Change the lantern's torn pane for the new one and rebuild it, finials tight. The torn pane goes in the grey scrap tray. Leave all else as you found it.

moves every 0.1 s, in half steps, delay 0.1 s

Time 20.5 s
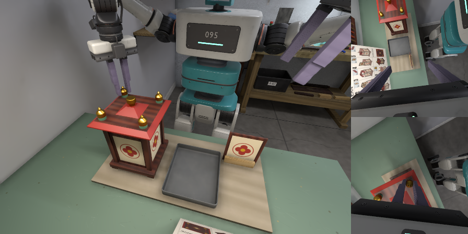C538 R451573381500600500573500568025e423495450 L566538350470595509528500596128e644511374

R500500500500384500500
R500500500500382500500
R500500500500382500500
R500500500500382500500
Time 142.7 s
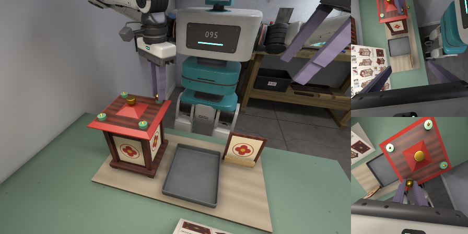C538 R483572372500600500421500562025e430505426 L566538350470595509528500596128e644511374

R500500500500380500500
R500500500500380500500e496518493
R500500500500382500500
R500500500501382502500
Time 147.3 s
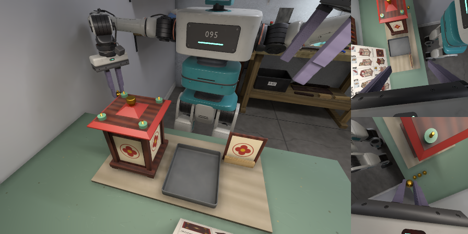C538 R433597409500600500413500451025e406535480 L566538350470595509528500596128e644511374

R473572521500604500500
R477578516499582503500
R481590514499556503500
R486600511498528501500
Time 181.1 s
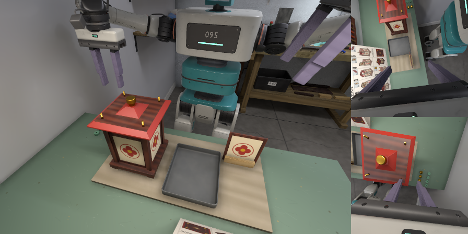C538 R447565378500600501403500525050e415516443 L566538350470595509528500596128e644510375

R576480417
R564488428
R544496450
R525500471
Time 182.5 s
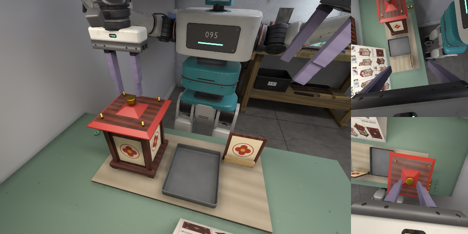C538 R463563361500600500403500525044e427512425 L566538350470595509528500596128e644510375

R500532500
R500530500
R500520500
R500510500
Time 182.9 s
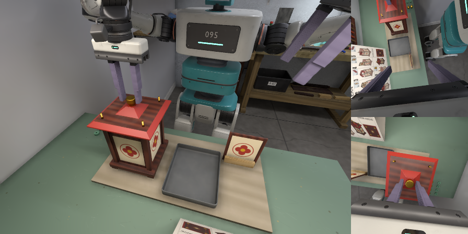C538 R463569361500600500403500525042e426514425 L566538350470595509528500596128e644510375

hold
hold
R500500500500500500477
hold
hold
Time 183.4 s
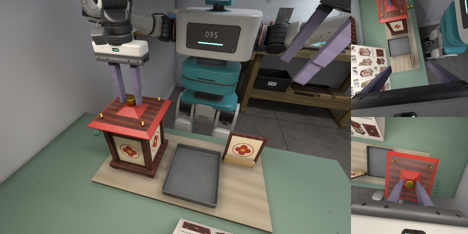C538 R463570360500600500403500525040e426515425 L566538350470595509528500596128e644510375

hold
hold
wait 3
R500486500
R500472500
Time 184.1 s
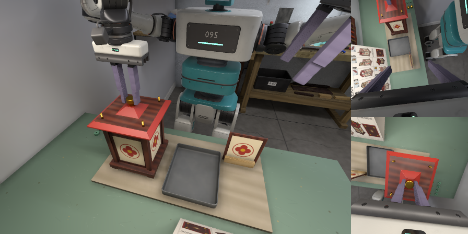C538 R462569361500600500403500525029e426514425 L566538350470595509528500596128e644510375

R500458500
R498450501
R486446499
R464450498
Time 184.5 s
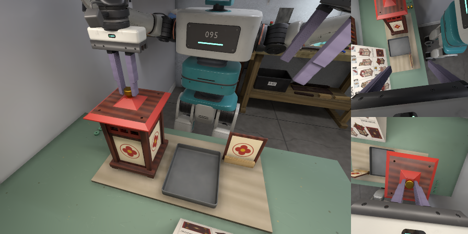C538 R461559360500600500403500525029e428510425 L566538350470595509528500596128e644510375

R432470499
R401492499
R380504498
R374504497
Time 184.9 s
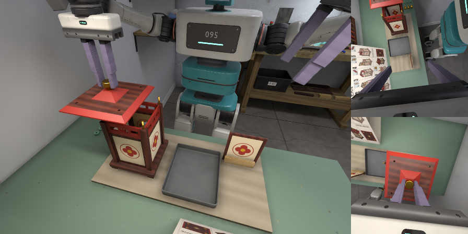C538 R441556360501600500403501525029e424512429 L566538350470595509528500596128e644510375

R374502497
R378508499
R400540500
R426578498
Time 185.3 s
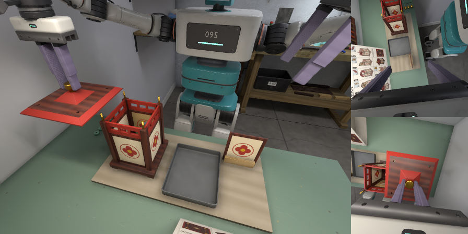C538 R418558360501600500403501525029e422514431 L566538350470595509528500596128e644510375

R451604497499500503500
R467616499e478546513
R474622499e483546510
R474622499e488550503
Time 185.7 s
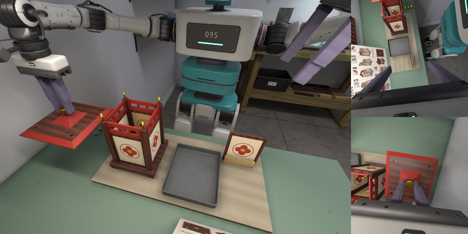C538 R407585359500600500403500525029e417526434 L566538350470595509528500596128e644510375

R476622498e492552502
R477620500e496548498
R478614502
R481604500
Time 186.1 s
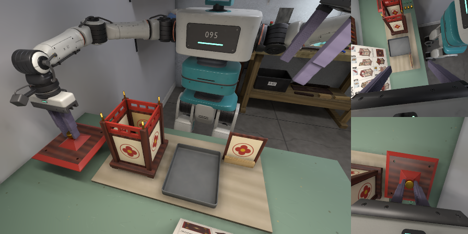C538 R402612359500600500403500525029e416537433 L566538350470595509528500596128e644511375

R490580499
R496554500
R499530498
R500520500500500500519
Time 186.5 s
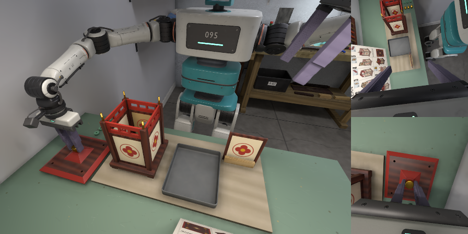C538 R400626359500600500403500525029e417543431 L566538350470595509528500596128e644510375

R502508499
hold
hold
hold
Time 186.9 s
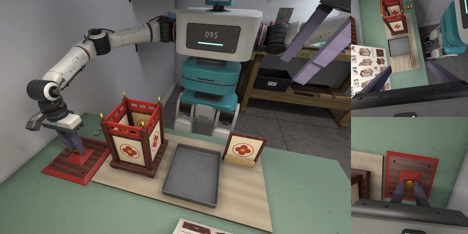C538 R400627359500600500403500525041e417544431 L566538350470595509528500596128e644510375

hold
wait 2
R498488501
R500474500
R507456500
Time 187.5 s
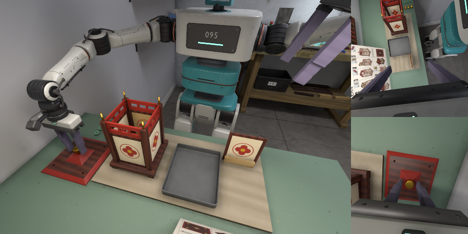C538 R400625359500600500403500525048e417543431 L566538350470595509528500596128e644510375

R515442502500504500480
R531434509500522500500
R548428513500544500500
R561420517500556500500
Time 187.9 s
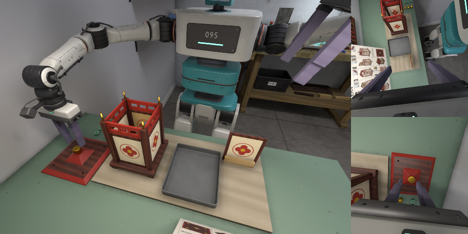C538 R405613360499600499407500536044e414536436 L566538350470595509528500596128e644511375

R571412518501558497500
R575408520501560497500
R577406519502560499500
R575406520502562499500e507454503
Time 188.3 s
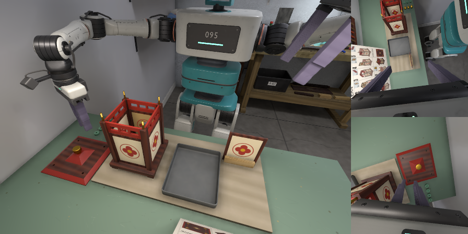C538 R420593364499600499431500573028e413527440 L566538350470595509528500596128e644510375

R578408521501562497500e511450498
R581412521501560497500
R588422522503558498500
R601448523503558498500
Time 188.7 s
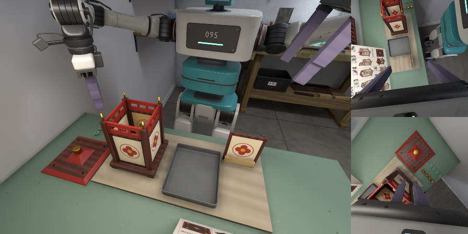C538 R437574369499600499471501596028e416517440 L566538350470595509528500596128e644510375

R608476528501560497500
R603494527499556498500
R589502523502548499500
R563506516502532499500
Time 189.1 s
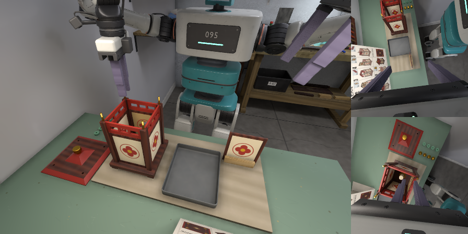C538 R459569375499600499512501599028e419513436 L566538350470595509528500596128e644510375

R536508509501518497500
R516506504501508497500
R508504502501504497500
hold
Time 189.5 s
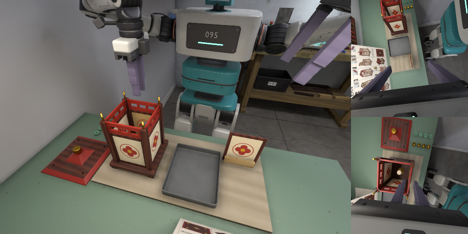C538 R466570377499600500525500597028e420512435 L566538350470595509528500596128e644510375

R502500499
hold
hold
hold
R500512500
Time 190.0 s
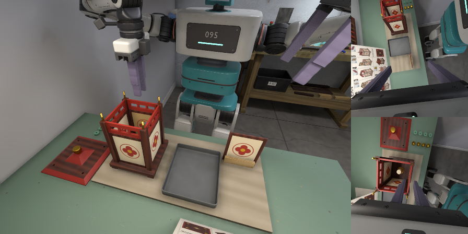C538 R467570376500600500525500597028e420512435 L566538350470595509528500596128e644510375

R500528500
R500546500
R499556498e495516499
R500548500
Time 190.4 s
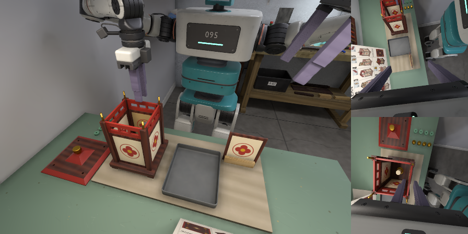C538 R467579376500600500525500597028e419515434 L566538350470595509528500596128e644510375

R500530500
R500514500
hold
hold
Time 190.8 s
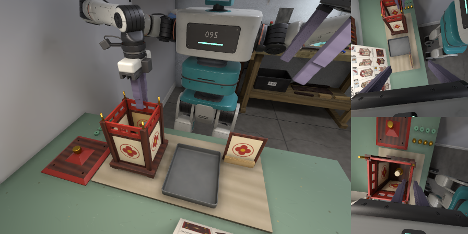C538 R467583376500600500525500597028e419517434 L566538350470595509528500596128e644510375

R500500500500500500472
hold
hold
hold
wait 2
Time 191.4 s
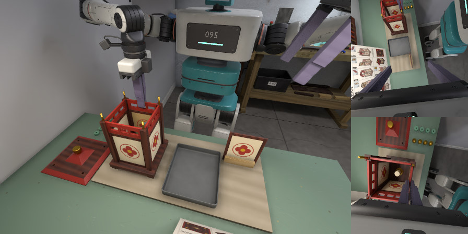C538 R467583376500600500525500597005e419517434 L566538350470595509528500596128e644510375

hold
hold
R500484500 L488504503500500500460
R500466500 L472510508500500500460
R500448500 L448520515500500500460
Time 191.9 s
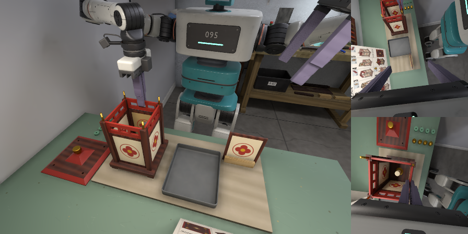C538 R467580376500600500525500597004e419515434 L563539350470595509528500596128e643510374

R500438500 L424528521
R500432500 L403536526
R494434501 L394540529500498500460
R473444509 L389542530500498500460e431478471
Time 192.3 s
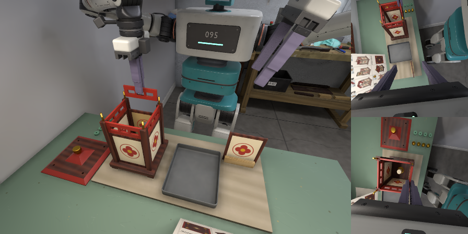C538 R466566376500600500525500597004e421510435 L543547356471595509528500596069e632507368

R446460519 L389542530499500503461e423478474
R414480528 L388542531e419484474
R390496538 L388542531501498502500e411486477
R378502541 L387542529
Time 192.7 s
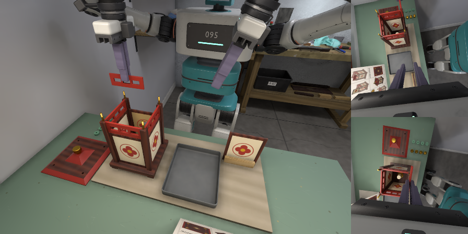C538 R449560382501600500525500597004e415512447 L519556362471595509527499596030e613502362

R376504542 L387542529
R384504540 L388542528499498503500
R398502536 L388542528
R427502526 L389542530e393504509
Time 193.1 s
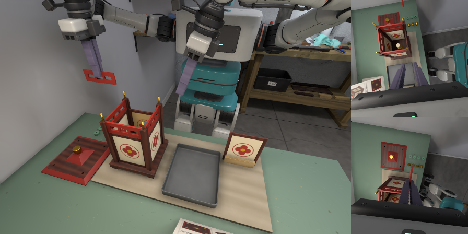C538 R424561391501600500525500597004e409519460 L495565369471595509526499596030e590503360

R454502516 L390540527
R478500506 L398536524
L414532520
L441522515498498501500
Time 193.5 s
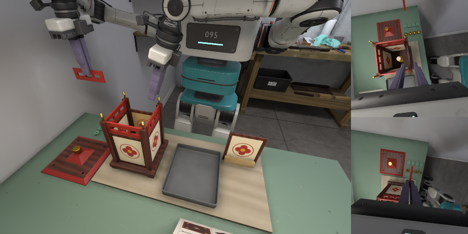C538 R418561393500600500525500597004e408520463 L473574375471595509527499596030e568506364

L466512506
L482506501
L491502501
hold
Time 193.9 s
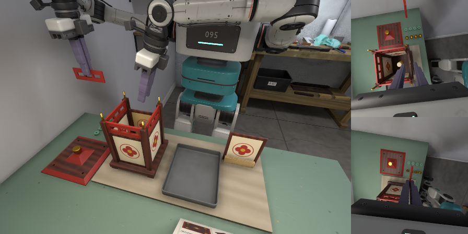C538 R418561393500600500525500597004e408520463 L468575376471595508526500597030e563507365

L499500498
hold
hold
hold
hold
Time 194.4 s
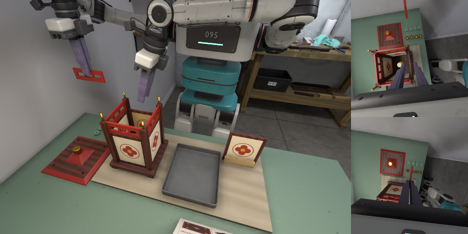C538 R418561393500600500525500597004e408520463 L468575376471595508526500597030e563507365

L500510500
L500524500
L499546498
L499564498
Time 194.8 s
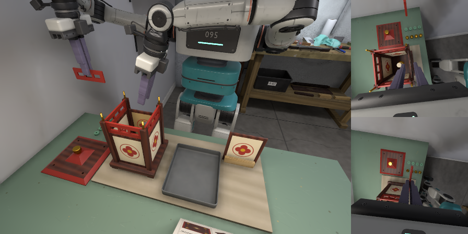C538 R418561393500600500525500597004e408520463 L468581376471595508526500597030e563510364

L500568500
L500560500
L500544500
L500528500
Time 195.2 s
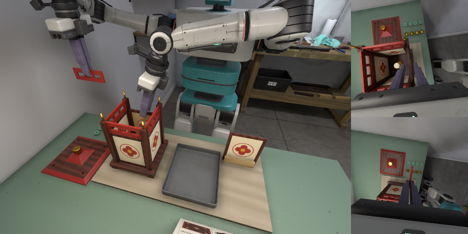C538 R418561393500600500525500597004e408520463 L468594376471595508526500597030e561516363

L500512500
hold
hold
L500500500500500500470
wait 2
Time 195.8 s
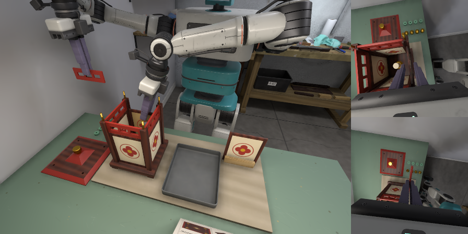C538 R418561393500600500525500597004e408520463 L468595376471595508526500597030e561516363

hold
hold
hold
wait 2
L500484500
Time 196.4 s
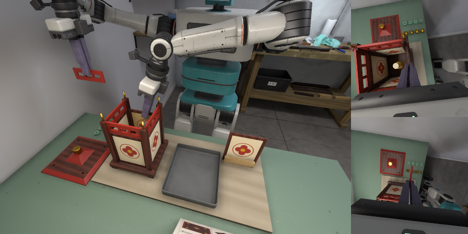C538 R418561393500600500525500597004e408520463 L468595376471595508526500597005e561516362

L500466500
L500438500
L502416499e510458513
L500404500
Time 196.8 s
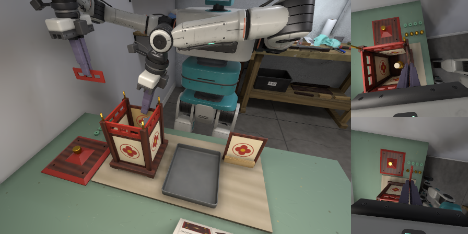C538 R418561393500600500525500597004e408520463 L468585376470595508526500597005e563511364

L500402500
L500402500
L500402500
L500402500
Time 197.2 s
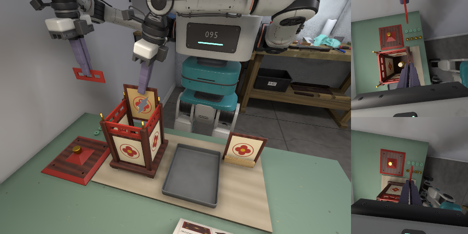C538 R418561393500600500525500597004e408520463 L468564376471595508526500597005e563502368

L500402500
L500404500
L504412495
L517434478498500501500
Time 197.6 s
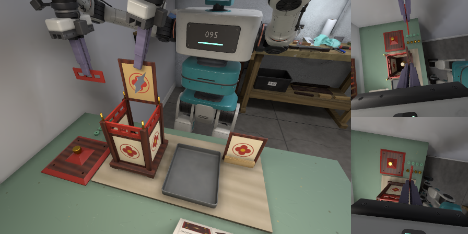C538 R418561393500600500525500597004e408520463 L468543376471595508526500597005e561496374

L534458456497500502500
L556480426495500503500
L572496407492500502500e569498468
Re502492503 L581506398492500502500
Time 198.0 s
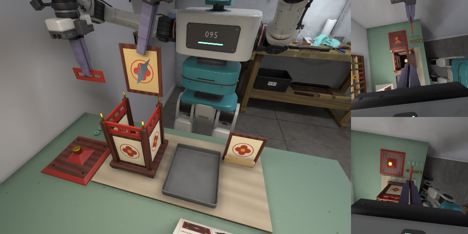C538 R418561393500600500525500597004e408520463 L477535364469595505526503597005e571494370

L581514398491500501500
L576538405491498501500
L566564416491498501500
L550592435491500501500
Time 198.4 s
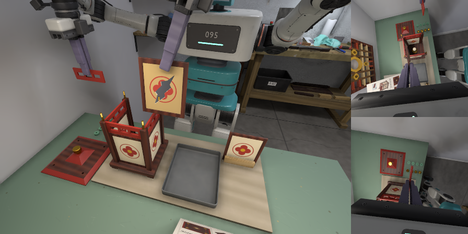C538 R418561393500600500525500597004e409519463 L494541343467595498525510596005e587499362

L537612452491500501500
L528622462491500501500e547546477
L524622467492500502500e540544481
L525622468492500502500
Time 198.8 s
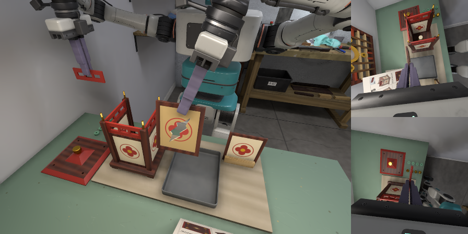C538 R418561393500600500525500597004e409519463 L502565332467594492525517595005e598510356

L524622469494500501500
L518614475494500501500
L513602483
L508574490
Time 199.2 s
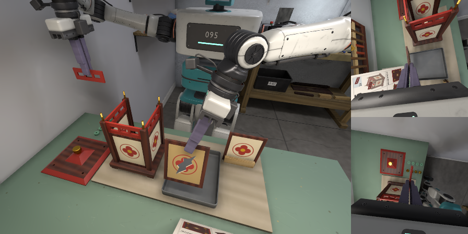C538 R418561393500600500525500597004e409519463 L506591326465593488525522594005e602521353

L502548496
L500530500
L500520500498500501540
L500510500498500501540
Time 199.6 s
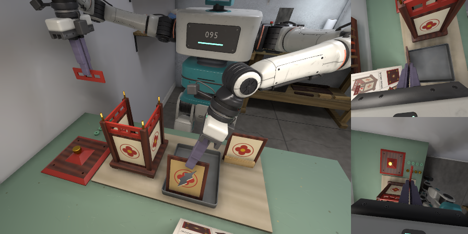C538 R418561393500600500525500597004e409519463 L507601325465593488525522594005e602524352

L501502502500498500540
L501500502500500500540
L500500500500500500540
L500500500500500500540
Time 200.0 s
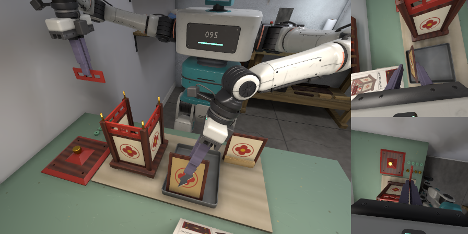C538 R418561393500600500525500597004e409519463 L507602325465593487525523594045e602525352

L500500500500500500540
L498500501500500500540
L500500500500500500528
L500500500
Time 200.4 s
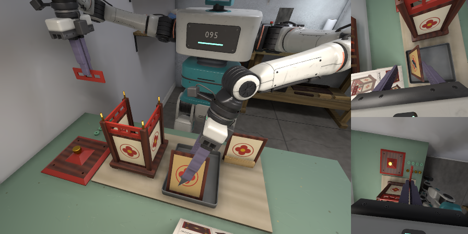C538 R418561393500600500525500597004e409519463 L507602325465593487524523594100e602525352

L500502500
L498514504e493498500
L495526508
L498536520
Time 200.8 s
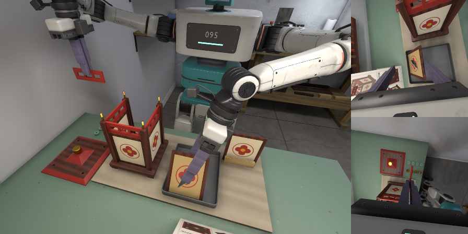C538 R418561393500600500525500597004e409519463 L507604326465593487525523594101e601525352

L505542532
L510544536
L509544534
L507546531
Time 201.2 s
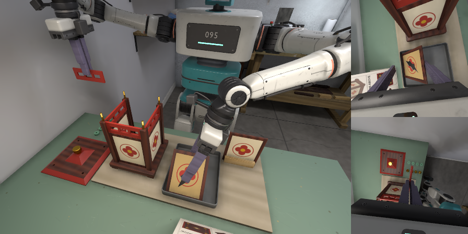C538 R418561393500600500525500597004e409519463 L508613332465593487525523594101e602528352

L508550528
L506548522
L505546520
L505534516
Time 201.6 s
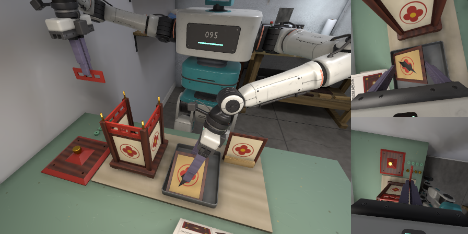C538 R418561393500600500525500597004e409519463 L509624338465593487524523594101e602532351

L505522516
L505510516
L504504519e500496500
L504500519e503492501
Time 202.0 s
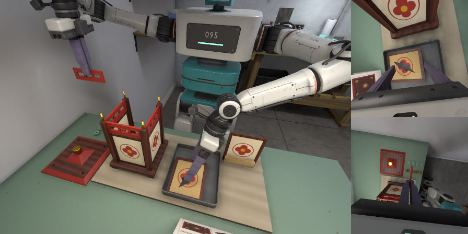C538 R418561393500600500525500597004e409519463 L510628342465593487525523594100e602533351

L503498517e503494501
L503500510e500500500
Le500496500
hold
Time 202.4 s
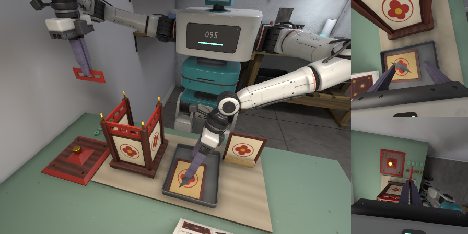C538 R418561393500600500525500597004e409518463 L511628345465593487525523594100e602532351

hold
L500486500
L500472500
L500462500
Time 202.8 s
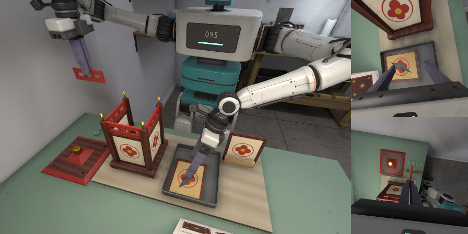C538 R418561393500600500525500597004e409519463 L511626344465593487524523594100e603531351

L502454499500500500460
L510444501502500499460
L524436504504500500460
L547430509508500498500
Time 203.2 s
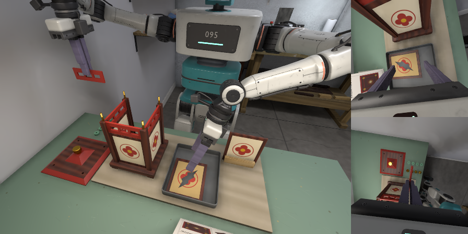C538 R418561393500600500525500597004e409519463 L513615345465593487525522594092e608525353

L571426513511500495460
L585424516514500496474
L596428519514500496500e595480541
L608442521516500495500e600492549
